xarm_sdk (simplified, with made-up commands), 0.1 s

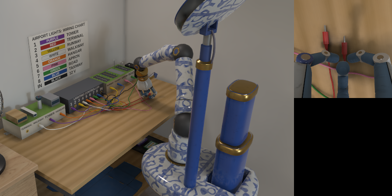R 486 -328 12, -2 -30 -95, -73 66 -19, 21, tips 0 -18 132, 16 9 133, 18 -10 95. Base. Camera -516 1185 960, 49 -74 -46, -82 -57 4
arm.set_servo_cartesian([486.0, -327.7, 11.5, -168.5, -13.4, -134.9])
arm.set_gripper_position(129)
arm.move_thumb(0.0, -17.6, 132.5)
arm.move_index(15.7, 9.1, 132.6)
arm.move_middle(17.7, -10.3, 95.2)
base.move(0.0, 0.0, 0.0)

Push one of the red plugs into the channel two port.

arm.set_servo_cartesian([485.7, -328.6, 4.5, -168.4, -13.3, -135.0])
arm.set_gripper_position(125)
arm.move_thumb(0.0, -17.7, 132.5)
arm.move_index(16.3, 8.8, 133.1)
arm.move_middle(17.6, -10.2, 95.3)
